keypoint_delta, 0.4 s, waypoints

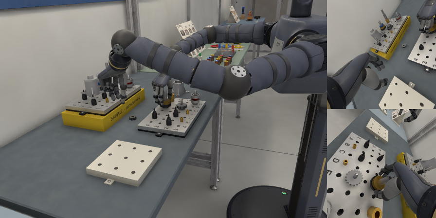R -13 444 1120, 0 100 0, -61 0 -79, 49, tips 15 14 125, 24 79 126, 6 78 126, -10 43 56, -22 42 51. L -164 313 825, 0 100 0, 61 0 -80, 31, tips 15 -23 124, 24 -69 125, 6 -70 125, -10 -40 66, -22 -39 59. Base. Camera 504, -2 40 92, 100 4 0

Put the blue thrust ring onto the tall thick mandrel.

R500490501504500504497500495t500498500i500503500m500504500r500497507l500498505 L500500500t500500500m500500500r500500499l500500500 B500500500
